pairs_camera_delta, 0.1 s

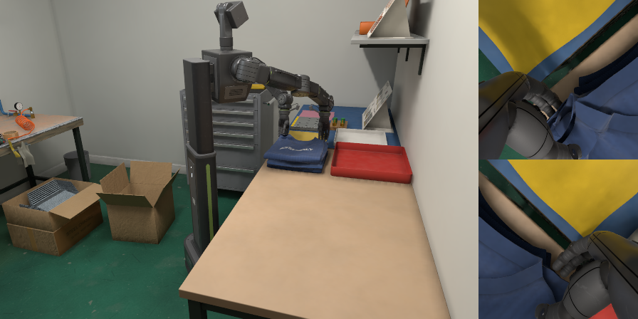R 451 -125 1960, -21 87 -45, 21 49 85, 43, tips 12 12 104, 18 67 105, 4 67 105, -11 67 102, -23 68 92. L 259 -143 2015, -21 87 -45, -20 -49 -85, 43, tips 13 -12 104, 18 -67 105, 3 -67 105, -11 -67 102, -23 -69 92. Base. Camera 1496, -2 -93 -37

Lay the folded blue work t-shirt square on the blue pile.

R: position x=+3 y=-7 z=+10 rotation rx=+1.1 ry=+0.1 rz=-0.3 grip=+1 thumb thumb_x=+0 thumb_y=+0 thumb_z=+0 index index_x=+0 index_y=+0 index_z=+0 middle middle_x=+0 middle_y=+0 middle_z=+0 ring ring_x=+0 ring_y=+0 ring_z=+0 little little_x=+0 little_y=+0 little_z=+0 | L: position x=+3 y=-7 z=+10 rotation rx=+1.0 ry=+0.1 rz=-0.3 grip=+1 thumb thumb_x=+0 thumb_y=+0 thumb_z=+0 index index_x=+0 index_y=+0 index_z=+0 middle middle_x=+0 middle_y=+0 middle_z=+0 ring ring_x=+0 ring_y=+0 ring_z=+0 little little_x=+0 little_y=+0 little_z=+0 | base forward=+0 left=+0 turn_left=+0.0
